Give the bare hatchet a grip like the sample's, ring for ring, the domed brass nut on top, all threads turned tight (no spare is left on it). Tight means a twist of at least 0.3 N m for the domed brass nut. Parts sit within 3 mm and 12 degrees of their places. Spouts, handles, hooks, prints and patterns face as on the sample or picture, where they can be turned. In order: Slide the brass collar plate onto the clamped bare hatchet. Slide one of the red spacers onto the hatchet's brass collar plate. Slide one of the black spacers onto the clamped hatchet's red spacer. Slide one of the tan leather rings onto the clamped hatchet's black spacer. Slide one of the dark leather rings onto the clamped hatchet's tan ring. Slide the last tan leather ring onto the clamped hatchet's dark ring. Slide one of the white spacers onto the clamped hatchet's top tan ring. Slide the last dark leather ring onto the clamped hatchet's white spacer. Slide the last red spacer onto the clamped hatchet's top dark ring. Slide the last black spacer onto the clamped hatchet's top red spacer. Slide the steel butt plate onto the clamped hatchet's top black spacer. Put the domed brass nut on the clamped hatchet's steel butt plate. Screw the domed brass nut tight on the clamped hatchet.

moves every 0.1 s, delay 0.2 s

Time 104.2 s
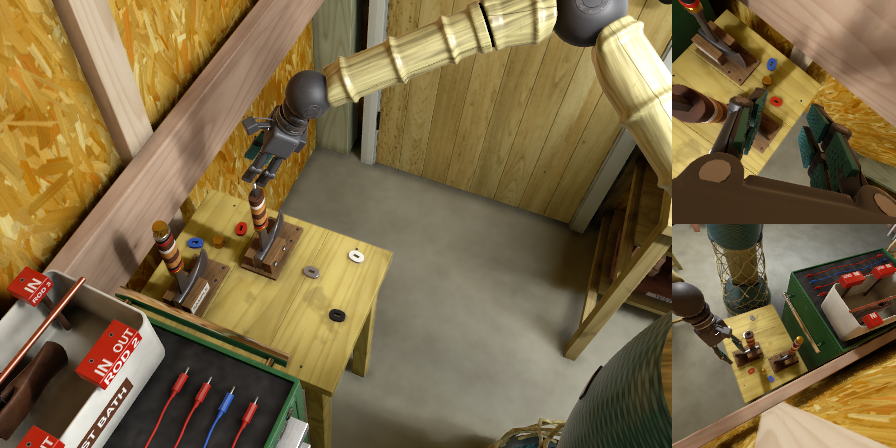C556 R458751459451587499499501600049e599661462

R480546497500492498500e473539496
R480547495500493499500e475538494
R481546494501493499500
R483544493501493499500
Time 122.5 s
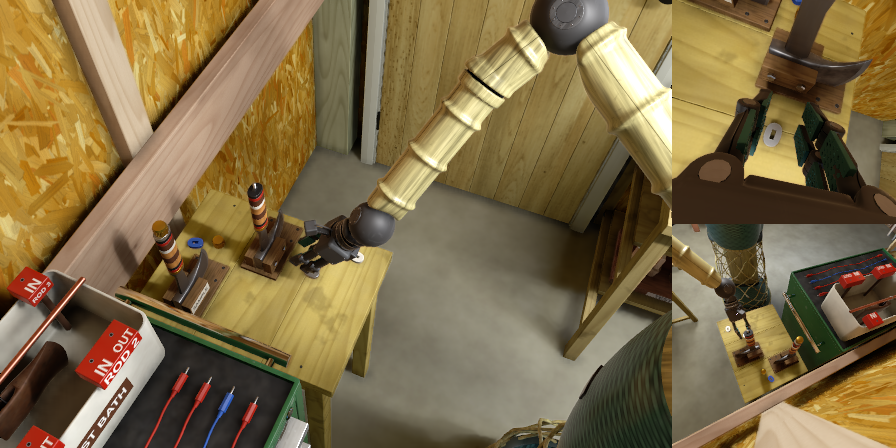C556 R485788428444580523540501592039e590656454

Re499501500
hold
hold
R500505499
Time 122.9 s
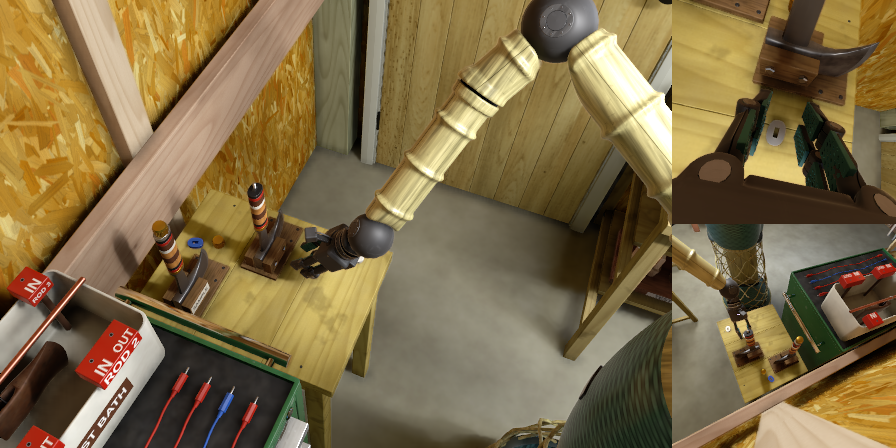C556 R485789427445580526543500590039e590657454

R500511499500501500500
R499514499
R500513500
R500508500
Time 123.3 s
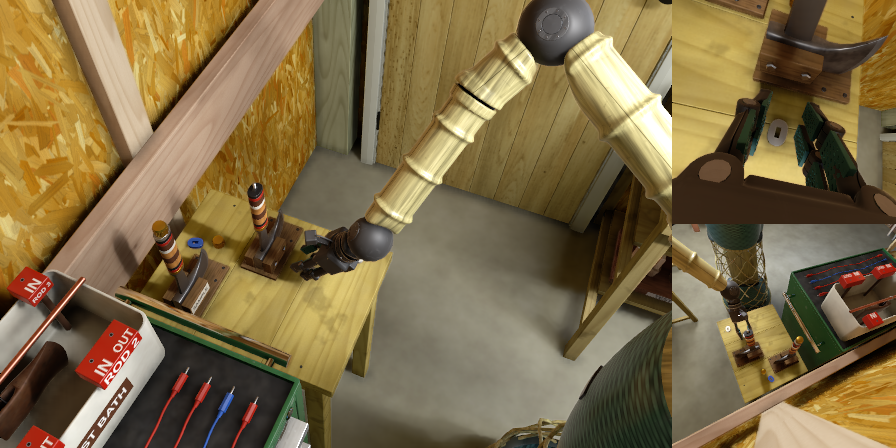C556 R485793427446580526544500590039e588661454

hold
hold
R500500500500500500482
hold
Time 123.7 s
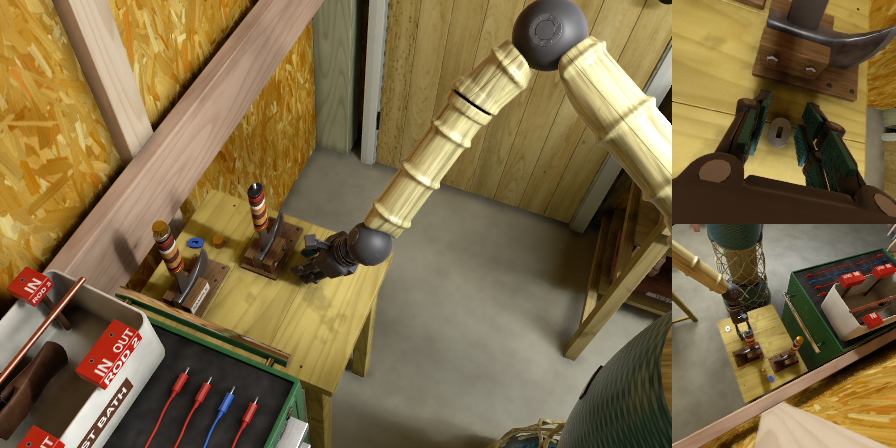C556 R485795427445580526544500590039e587663455

hold
hold
hold
R500500499500500500494
hold
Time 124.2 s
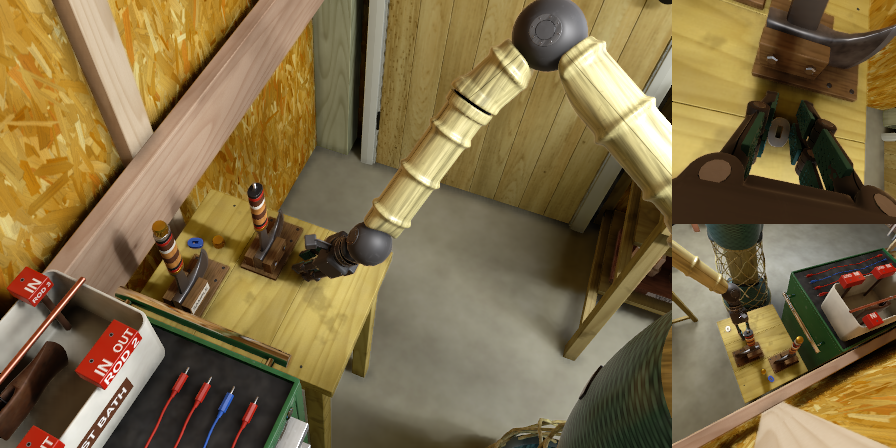C556 R485796427445580526544500590025e588663455

hold
R500500500
R500498500
R500491500500497500500
R499481500500494500500
